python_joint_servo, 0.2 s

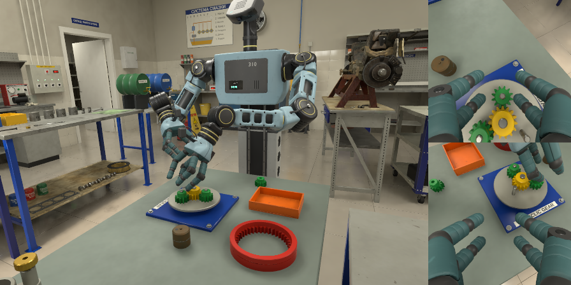R joints 17 27 -19 112 -123 81 -121, 495 -97 129, 30 61 -74, 89 -45 -1, 40, tips 19 -28 131, 19 28 131, -19 28 131, -19 -28 131. L joints 50 9 -51 69 -147 57 -77, 660 -5 100, 57 -34 -75, -51 -86 0, 40, tips 19 28 131, 19 -28 131, -19 -28 131, -19 28 131. Torso joints 718. Base. Camera 1226 390 382, -87 -43 -25, -44 90 -3
right.servo_j([0.304, 0.463, -0.324, 1.946, -2.147, 1.405, -2.104])
right.gripper.move(0.040)
right.move_thumb(0.019, -0.028, 0.131)
right.move_index(0.019, 0.028, 0.131)
right.move_middle(-0.019, 0.028, 0.131)
right.move_ring(-0.019, -0.028, 0.131)
left.servo_j([0.866, 0.160, -0.885, 1.203, -2.571, 1.002, -1.349])
left.gripper.move(0.040)
left.move_thumb(0.019, 0.028, 0.131)
left.move_index(0.019, -0.028, 0.131)
left.move_middle(-0.019, -0.028, 0.131)
left.move_ring(-0.019, 0.028, 0.131)
torso.move(0.718)
base.move(0.000, 0.000, 0.000)

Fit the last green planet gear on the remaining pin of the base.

right.servo_j([0.303, 0.388, -0.431, 1.970, -2.223, 1.391, -2.081])
right.move_middle(-0.019, 0.029, 0.131)
left.servo_j([0.850, 0.306, -0.827, 1.336, -2.473, 1.057, -1.414])
left.move_middle(-0.019, -0.027, 0.131)
left.move_ring(-0.019, 0.027, 0.131)
